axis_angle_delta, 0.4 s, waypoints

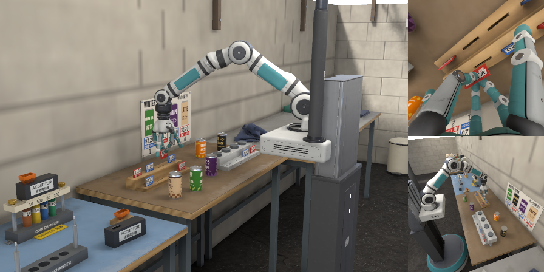R 654 229 122, 1 0 -100, 100 8 1, 2, tips 0 -8 146, 99 -32 140, 6 7 147, -6 7 147, -98 -32 141. Base. Camera -679 1888 656, 54 -81 -21, -83 -56 0

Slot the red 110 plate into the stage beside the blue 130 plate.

position: -4.3 -8.2 4.1; rotation: -0.34 -0.92 -0.17 2.9; gripper: 0.0; thumb: 0.0 1.2 -0.7; index: -0.3 0.1 0.2; middle: -0.7 -1.0 -0.7; ring: 0.8 -1.0 -0.8; little: 0.4 0.1 0.3
base: 0.0 0.0 0.0
